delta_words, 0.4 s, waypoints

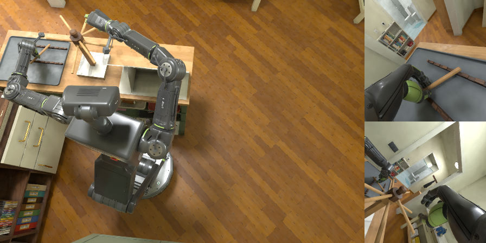R -400 957 789, -35 77 53, -80 -55 27, 24, tips 15 27 125, 24 67 126, 7 66 125, -10 40 66, -21 39 60. L -879 1305 842, 1 100 1, 83 0 -56, 7, tips 15 -34 125, 24 -57 126, 6 -57 125, -10 -41 60, -21 -40 54. Base. Camera 2169, 2 95 30, 100 -2 0

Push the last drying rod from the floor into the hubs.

R right 0 tipleft 1 L down 4 tipleft 1 close 7t501494498i500503499m500502499r500500500l501500501 B500500500
